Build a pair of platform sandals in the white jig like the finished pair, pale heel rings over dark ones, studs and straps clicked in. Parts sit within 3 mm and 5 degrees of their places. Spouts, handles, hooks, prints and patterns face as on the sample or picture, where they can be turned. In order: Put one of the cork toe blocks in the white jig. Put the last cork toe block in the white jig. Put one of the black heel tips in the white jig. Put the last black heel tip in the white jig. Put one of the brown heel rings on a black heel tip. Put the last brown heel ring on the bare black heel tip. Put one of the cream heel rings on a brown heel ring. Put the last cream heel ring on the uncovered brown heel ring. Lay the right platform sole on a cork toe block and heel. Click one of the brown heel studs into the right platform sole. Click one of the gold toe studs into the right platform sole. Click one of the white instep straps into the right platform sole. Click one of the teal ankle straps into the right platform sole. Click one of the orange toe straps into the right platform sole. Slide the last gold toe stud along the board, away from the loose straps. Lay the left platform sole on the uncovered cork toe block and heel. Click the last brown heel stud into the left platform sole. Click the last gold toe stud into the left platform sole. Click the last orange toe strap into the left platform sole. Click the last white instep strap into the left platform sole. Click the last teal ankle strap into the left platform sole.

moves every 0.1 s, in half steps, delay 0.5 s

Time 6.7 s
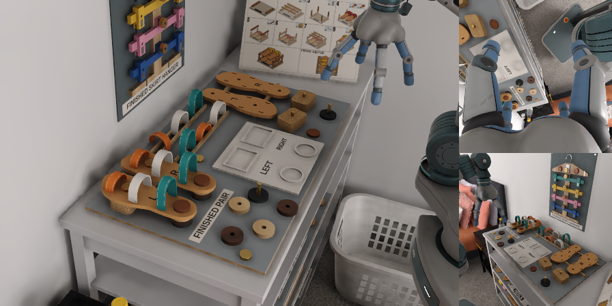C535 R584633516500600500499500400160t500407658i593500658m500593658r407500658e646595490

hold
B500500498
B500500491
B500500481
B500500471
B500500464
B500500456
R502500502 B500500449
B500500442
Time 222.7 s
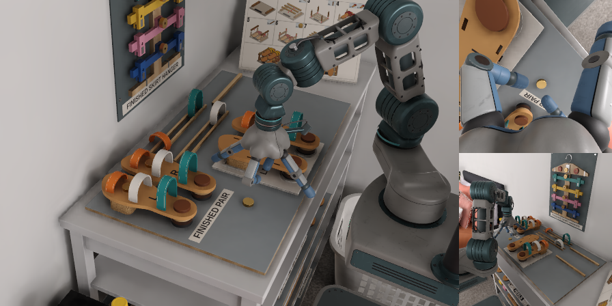C535 R529698500501600501449501414036t500472627i624500638m500528627r375500638e591600521

hold
hold
hold
hold
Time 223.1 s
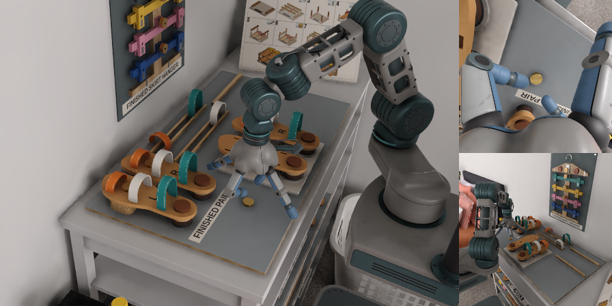C535 R524705494500600500434500425036t500472627i624500638m500528627r375500638e582603517

hold
hold
R500512500
R500526500
R500530500
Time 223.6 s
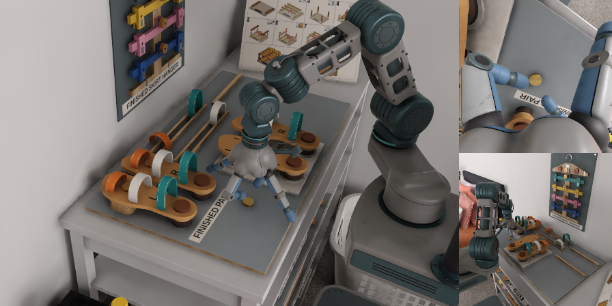C535 R523706494500600500434500425036t500472627i624500638m500528627r375500638e581604517

R500524500
R500518502
R500516500
R500514500
R500514500i501500499r499500499
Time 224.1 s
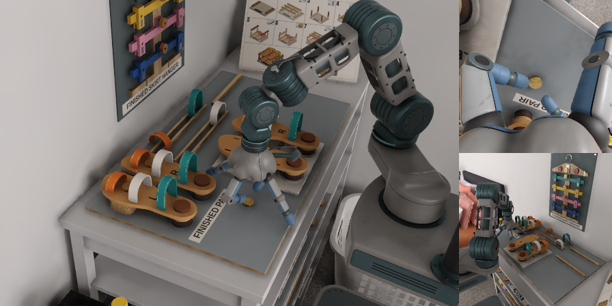C535 R523710494500600500434500425036t500472627i624500638m500528627r375500638e579605516

R500512502i501500499
R498510502r502500502
Ri499500501
Ri498500502r503500503
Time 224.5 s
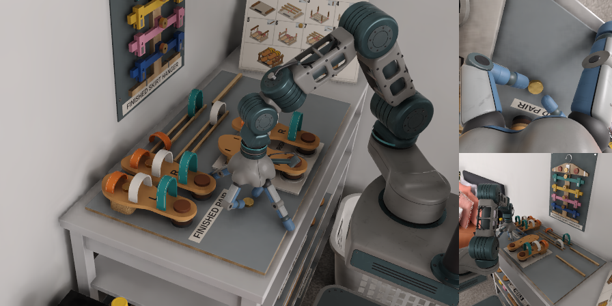C535 R523713494500600500434500425036t500472627i625500638m500528627r374500637e578606516

Rt500505500i496500504m500495500r504500504
Ri496500504
Rt500505500m500495500
Rt500505500i497500503m500495500r503500503
Rt500505500m500495500
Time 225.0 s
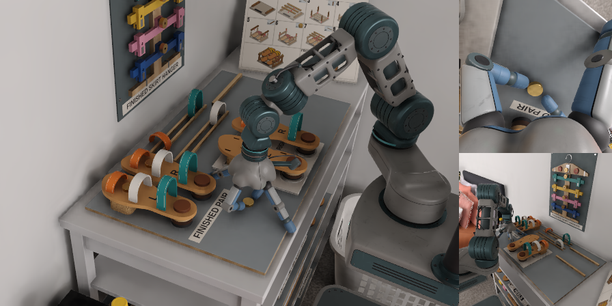C535 R523714494499600501434500425036t500472627i628500634m500528627r372500635e578606515

Rt500505500m500495500
Rt500500499m500500499
Rt500501498i495500505m500498497r505500505
Ri493500507m500497497r507500507
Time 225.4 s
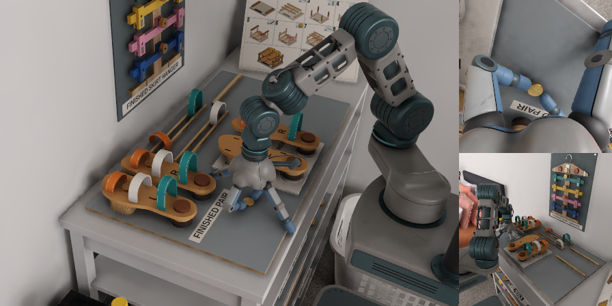C535 R523714494499600501434500425026t500478627i627500635m500523627r373500635e578606515

hold
Rm500498500r507500507
Ri493500507
Rt500501500
R500506502r507500507
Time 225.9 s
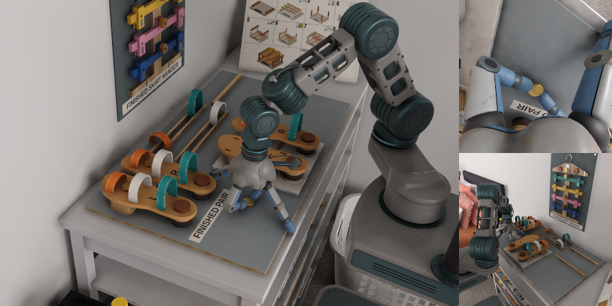C535 R523714494499600501434500425020t500481627i627500635m500520627r373500635e578606515

R500500502
R500494502t500502499m500498499
R498488502i493500507r507500507
R498484500i493500507r507500507
R500476500i492500506r508500506
